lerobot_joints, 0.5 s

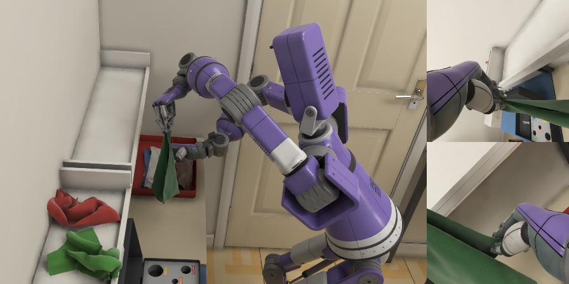R joints 104 50 -106 117 151 42 9, 564 -31 205, 37 90 -24, 92 -39 -1, 0, tips 14 39 125, 24 48 125, 5 50 127, -10 42 57. L joints 156 -17 -127 54 98 -115 80, 542 25 402, -26 54 -80, -72 -66 -21, 0, tips 15 -41 125, 25 -49 125, 6 -48 125, -10 -43 56. Torso joints 374. Base. Camera 242 1267 1305, 10 -80 -59, -98 -19 9
{"right_j1.pos": 104.4, "right_j2.pos": 50.2, "right_j3.pos": -106.2, "right_j4.pos": 116.8, "right_j5.pos": 151.4, "right_j6.pos": 42.0, "right_j7.pos": 9.2, "right_grip.pos": 0, "right_thumb_x.pos": 13.9, "right_thumb_y.pos": 38.6, "right_thumb_z.pos": 125.4, "right_index_x.pos": 23.9, "right_index_y.pos": 48.3, "right_index_z.pos": 125.1, "right_middle_x.pos": 5.0, "right_middle_y.pos": 49.8, "right_middle_z.pos": 127.1, "right_ring_x.pos": -10.4, "right_ring_y.pos": 42.2, "right_ring_z.pos": 56.6, "left_j1.pos": 156.1, "left_j2.pos": -16.8, "left_j3.pos": -126.9, "left_j4.pos": 54.2, "left_j5.pos": 97.8, "left_j6.pos": -115.5, "left_j7.pos": 80.2, "left_grip.pos": 0, "left_thumb_x.pos": 15.3, "left_thumb_y.pos": -41.2, "left_thumb_z.pos": 124.8, "left_index_x.pos": 25.0, "left_index_y.pos": -49.1, "left_index_z.pos": 125.4, "left_middle_x.pos": 6.3, "left_middle_y.pos": -48.1, "left_middle_z.pos": 125.2, "left_ring_x.pos": -10.0, "left_ring_y.pos": -42.9, "left_ring_z.pos": 55.5, "t1.pos": 374.3, "forward.pos": 0.0, "left.pos": 0.0, "turn_left.pos": 0.0}

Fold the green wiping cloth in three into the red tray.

{"right_j1.pos": 104.4, "right_j2.pos": 50.2, "right_j3.pos": -106.2, "right_j4.pos": 116.8, "right_j5.pos": 151.3, "right_j6.pos": 42.0, "right_j7.pos": 9.2, "right_grip.pos": 0, "right_thumb_x.pos": 16.8, "right_thumb_y.pos": 60.8, "right_thumb_z.pos": 116.9, "right_index_x.pos": 20.5, "right_index_y.pos": 39.7, "right_index_z.pos": 121.6, "right_middle_x.pos": 5.0, "right_middle_y.pos": 37.6, "right_middle_z.pos": 120.5, "right_ring_x.pos": -10.4, "right_ring_y.pos": 43.2, "right_ring_z.pos": 55.6, "left_j1.pos": 156.1, "left_j2.pos": -16.8, "left_j3.pos": -126.9, "left_j4.pos": 54.2, "left_j5.pos": 97.8, "left_j6.pos": -115.5, "left_j7.pos": 80.2, "left_grip.pos": 0, "left_thumb_x.pos": 16.6, "left_thumb_y.pos": -61.1, "left_thumb_z.pos": 116.8, "left_index_x.pos": 21.1, "left_index_y.pos": -39.5, "left_index_z.pos": 121.8, "left_middle_x.pos": 5.4, "left_middle_y.pos": -40.2, "left_middle_z.pos": 121.3, "left_ring_x.pos": -9.9, "left_ring_y.pos": -42.0, "left_ring_z.pos": 56.1, "t1.pos": 374.3, "forward.pos": 0.1, "left.pos": -0.2, "turn_left.pos": 0.0}
